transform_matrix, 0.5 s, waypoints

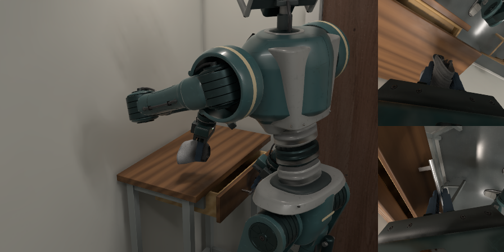R 288 -246 717, 51 11 -86, -84 -17 -52, 10. L 385 -52 886, 18 10 -98, -45 89 1, 34. Base. Camera -680 1093 1590, 65 -67 -36, -72 -69 -3
right matrix: 0.203 -0.838 0.507 0.288 -0.979 -0.174 0.106 -0.246 -0.001 -0.518 -0.856 0.717; gripper: 0.010
left matrix: -0.877 -0.447 0.175 0.385 -0.436 0.895 0.100 -0.052 -0.201 0.011 -0.979 0.886; gripper: 0.034
base: 0.000 0.000 0.000

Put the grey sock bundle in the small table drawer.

right matrix: 0.213 -0.840 0.499 0.279 -0.977 -0.186 0.103 -0.248 0.006 -0.510 -0.860 0.718; gripper: 0.000
left matrix: -0.877 -0.447 0.179 0.383 -0.435 0.895 0.100 -0.053 -0.205 0.010 -0.979 0.888; gripper: 0.033
base: -0.109 -0.023 0.000
